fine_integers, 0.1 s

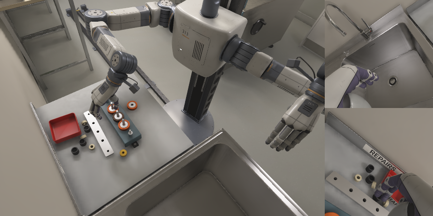R 601 -49 967, 0 0 -100, 98 -22 0, 58, tips 15 10 125, 24 83 125, 7 83 126, -10 41 66, -21 39 59. L 323 480 1110, 0 0 -100, -100 0 0, 96, tips 15 12 123, 21 -106 124, 4 -106 125, -13 -107 122, -28 -104 102. Base. Camera 833 411 1673, -46 -36 -81, -67 74 5
60059,-4926,96691,24521,19634,35,5788,1489,1039,12463,2394,8309,12516,672,8344,12563,-1018,4067,6596,-2112,3896,5930,32308,48045,111019,-22203,22222,-3,9600,1502,1198,12309,2111,-10565,12424,397,-10619,12530,-1256,-10691,12154,-2815,-10437,10222,0,0,0

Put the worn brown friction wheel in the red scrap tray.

58015,-4437,95982,24524,19652,-11,5782,1496,1049,12466,2382,8265,12593,664,8309,12560,-1025,4067,6613,-2079,3900,5930,32312,48042,111023,-22202,22220,-1,9600,1501,1198,12309,2112,-10565,12424,398,-10619,12530,-1256,-10691,12154,-2816,-10437,10222,0,9,3
